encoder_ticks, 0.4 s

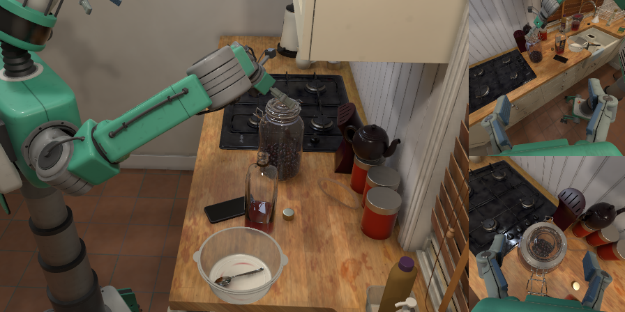R joints 125 28 50 96 -107 -51 -98, 678 -218 288, 69 -6 -72, -9 -100 1, 116. L joints 151 79 60 117 -37 -63 155, 400 298 472, 27 -79 -56, -91 -40 12, 116. Torso joints 441. Base. Camera -172 -1115 996, 48 63 -60, 79 -61 -1
3474,2364,2614,3144,828,1465,931,116,3767,2942,2728,3377,1627,1330,3815,116,441,0,0,2048

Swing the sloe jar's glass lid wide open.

3457,2354,2606,3129,799,1479,951,116,3768,2942,2729,3378,1628,1331,3815,116,441,0,0,2048
